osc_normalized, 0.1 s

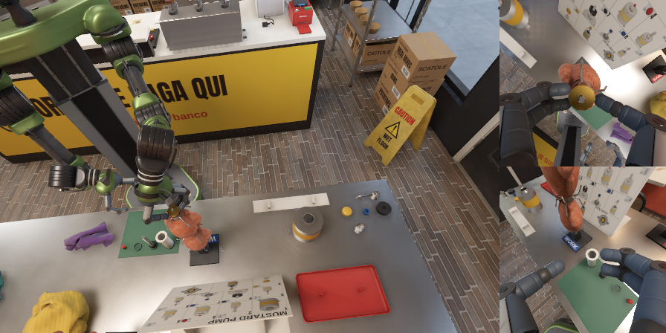R 578 -86 1064, 76 21 -61, 26 -97 0, 46, tips 0 -32 130, 12 31 130, -12 31 130. L 784 8 1185, 20 2 -98, 8 -100 -1, 29, tips 0 24 127, 12 -24 129, -12 -22 129. Base. Camera 1184 22 1830, -47 32 -82, 65 75 -8

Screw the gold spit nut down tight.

[0.000, 0.000, 0.000, 0.000, 0.000, 0.000, 0.27, 0.000, 0.000, 0.000, 0.000, 0.000, 0.000, 0.000, 0.000, 0.000, 0.000, 0.003, -0.002, -0.001, 0.000, 0.312, 0.51, 0.000, 0.000, 0.000, 0.000, 0.000, 0.000, 0.000, 0.000, 0.000, 0.000, 0.000, 0.000]
